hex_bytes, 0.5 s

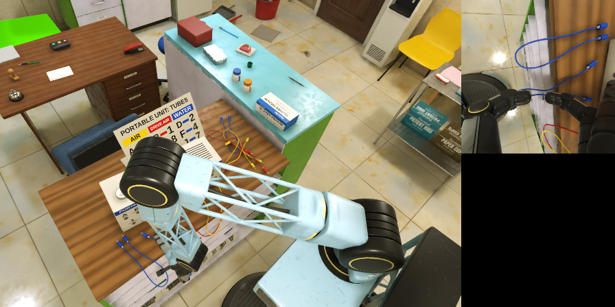R -107 1247 355, -27 95 17, -48 -29 83, 23, tips 0 -24 157, 30 124 157, 0 22 160, -30 124 157. Base. Camera 1303, 8 80 59, 100 -9 0

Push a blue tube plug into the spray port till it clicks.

8949FC8CA602883BCBD88800800800800800800800800800800800800800800800
